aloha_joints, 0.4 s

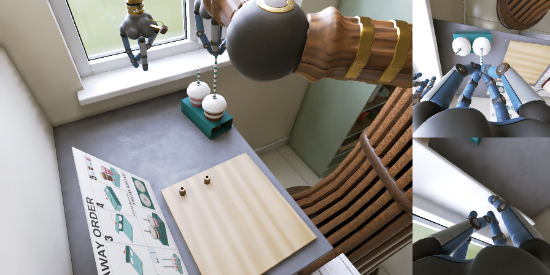R joints 44 96 -108 70 102 -75 9, 820 -410 1062, 0 0 -100, 97 24 0, 0, tips 0 27 160, 32 5 189, -1 35 190, -32 3 189. L joints -4 91 -83 88 91 -97 81, 558 -245 1193, 0 0 -100, -98 20 0, 2, tips 0 11 179, 10 0 179, -1 -11 179, -12 0 179. Torso joints 435. Base. Camera 630 488 1585, -4 -67 -74, -100 5 1
[-0.067, 1.591, -1.446, 1.536, 1.584, -1.691, 1.405, 0.01, 0.000, 0.011, 0.179, 0.010, 0.000, 0.179, -0.001, -0.011, 0.179, -0.012, 0.000, 0.179, 0.776, 1.673, -1.883, 1.219, 1.775, -1.311, 0.156, 0.00, 0.000, 0.027, 0.160, 0.032, 0.005, 0.189, -0.001, 0.035, 0.190, -0.032, 0.003, 0.189, 0.435, 0.000, 0.000, 0.000]

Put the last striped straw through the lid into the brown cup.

[-0.058, 1.515, -1.520, 1.553, 1.510, -1.614, 1.408, 0.00, 0.000, 0.003, 0.174, -0.002, 0.002, 0.172, -0.001, 0.003, 0.171, 0.000, -0.001, 0.173, 0.775, 1.669, -1.886, 1.217, 1.773, -1.308, 0.155, 0.00, 0.000, 0.029, 0.159, 0.032, 0.005, 0.189, -0.001, 0.033, 0.189, -0.032, 0.004, 0.190, 0.439, 0.000, 0.000, 0.000]
